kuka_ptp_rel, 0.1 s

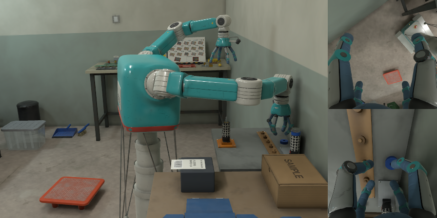R joints 77 55 -70 82 -91 87 -79, 540 -284 58, -1 0 -100, 53 -85 0, 48, tips 0 -31 123, 31 0 123, 0 31 123, -31 0 123. L joints 113 66 -85 86 -65 99 -46, 490 275 295, 0 0 -100, 0 -100 0, 126, tips 0 73 123, 73 0 123, 0 -73 123, -73 0 123. Torso joints 372. Base. Camera -206 -1588 583, 18 95 -28, 98 -19 -4

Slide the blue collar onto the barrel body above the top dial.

R: PTP_REL {A1 -0.45, A2 -0.35, A3 -0.21, A4 -0.42, A5 -0.34, A6 -0.54, A7 -0.19}
R: GRIP(48.3)
L: PTP_REL {A1 -0.02, A2 -0.04, A3 -0.01, A4 -0.08, A5 -0.01, A6 0.00, A7 -0.05}
